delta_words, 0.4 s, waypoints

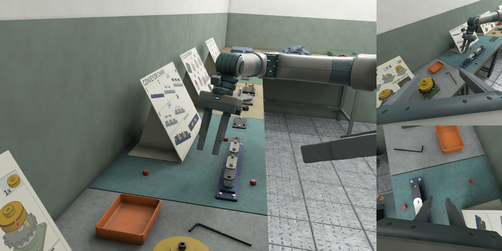R 81 397 953, -20 93 -30, -83 0 56, 42. L 224 183 470, -67 44 60, 71 12 69, 128. Base. Camera 488, 2 32 95, 100 -6 0

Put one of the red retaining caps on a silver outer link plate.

R left 101 near 6 cw 31 tipleft 1 L right 0 B500500500
